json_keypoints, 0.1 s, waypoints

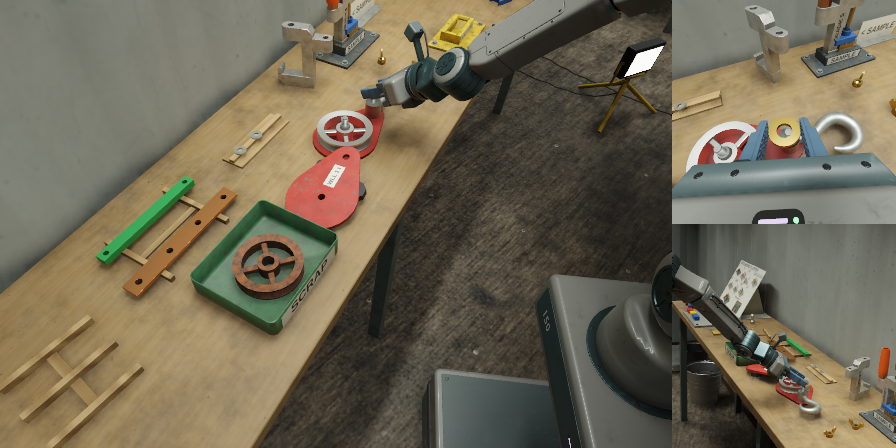R 474 -517 80, 63 -55 -55, -66 -75 1, 40. Camera 465 313 639, 7 -63 -77, -99 -12 1
{"arm": {"points": [398.8, -450.9, 145.9, 493.8, -494.7, 79.8, 454.0, -540.1, 80.3]}}

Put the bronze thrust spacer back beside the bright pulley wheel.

{"arm": {"points": [416.4, -359.2, 149.7, 498.5, -417.4, 83.5, 485.1, -432.8, 83.7]}}
